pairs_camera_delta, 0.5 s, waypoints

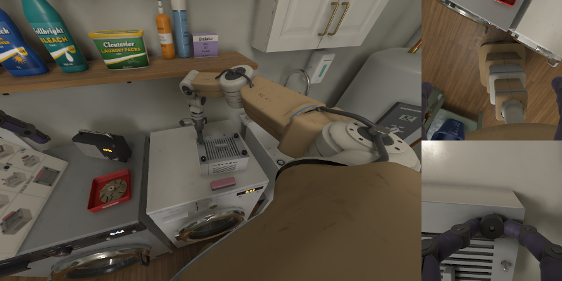R -59 -4 745, 0 72 70, -23 -68 70, 22, tips 0 -20 146, 0 19 147. L -339 30 195, 0 72 70, 71 -49 51, 126, tips 0 75 146, 0 -74 147. Base. Head -45 44. Camera 644, 0 -72 -70

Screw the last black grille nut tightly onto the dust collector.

R: position x=+0 y=+1 z=+1 rotation rx=+0.3 ry=-34.8 rz=-33.4 grip=+12 thumb thumb_x=+0 thumb_y=-5 thumb_z=+0 index index_x=+0 index_y=+6 index_z=+0 | L: position x=+0 y=+0 z=+0 | base forward=+0 left=-1 turn_left=+0.0
